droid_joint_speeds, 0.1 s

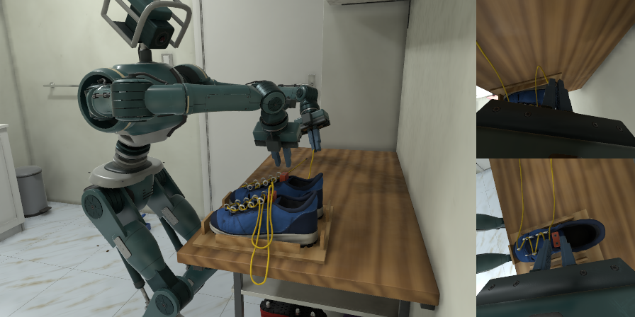R joints 97 39 -98 85 -62 66 -50, 528 -108 163, 1 49 -87, 100 0 2, 18. L joints 77 52 -77 92 98 -58 -66, 558 169 137, 30 -55 -78, 91 -8 40, 4. Torso joints 313. Base. Camera 802 -1015 435, -39 88 -27, 92 40 -3

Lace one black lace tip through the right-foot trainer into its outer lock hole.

[-0.06, 0.13, 0.12, 0.25, -0.05, -0.36, 0.00, 0.83, 0.05, -0.33, 0.08, 0.13, -0.05, 0.04, 0.56, 1.00, 0.000, 0.000, 0.000, 0.00]
